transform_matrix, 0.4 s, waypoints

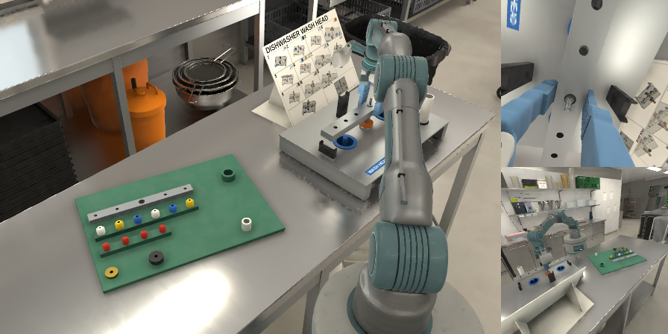R 691 -383 145, 6 3 -100, 94 33 7, 44. Base. Camera -410 522 1041, 69 -32 -64, -42 -91 1
matrix: -0.332 0.941 0.064 0.691 0.943 0.331 0.027 -0.383 0.005 0.069 -0.998 0.145; gripper: 0.044
base: 0.000 0.000 0.000

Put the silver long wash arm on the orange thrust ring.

matrix: -0.332 0.941 0.060 0.691 0.943 0.331 0.027 -0.384 0.005 0.066 -0.998 0.114; gripper: 0.034
